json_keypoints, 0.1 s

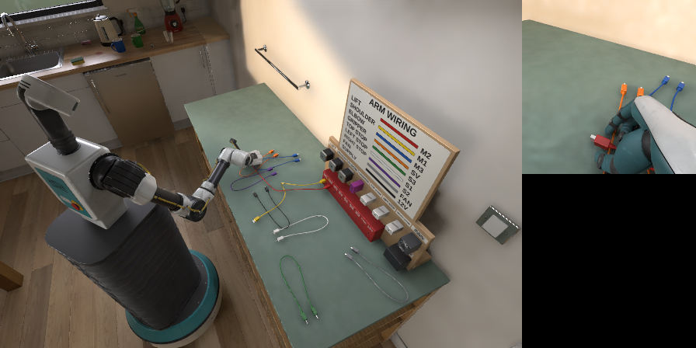R 608 -281 15, 25 44 -86, 87 -50 0, 15, tips 15 26 124, 15 68 126, 6 43 74, -10 41 66, -22 39 59. Base. Camera -307 -874 1039, 60 35 -72, 45 -89 -6
{"arm": {"points": [577.6, -334.1, 118.4, 592.7, -272.5, 15.0, 623.1, -289.9, 15.0], "thumb": [15.4, 25.7, 124.1], "index": [15.2, 67.9, 125.6], "middle": [6.2, 43.5, 74.3], "ring": [-10.0, 40.6, 66.3], "little": [-21.5, 38.8, 59.5]}, "base": [0.0, 0.0, 0.000]}

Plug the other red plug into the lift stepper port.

{"arm": {"points": [577.6, -334.3, 118.4, 594.5, -273.7, 15.0, 621.4, -289.1, 15.1], "thumb": [15.4, 29.7, 124.1], "index": [15.2, 61.9, 125.6], "middle": [6.1, 43.5, 74.4], "ring": [-10.1, 40.6, 66.4], "little": [-21.1, 38.8, 59.2]}, "base": [-0.1, 0.0, 0.000]}
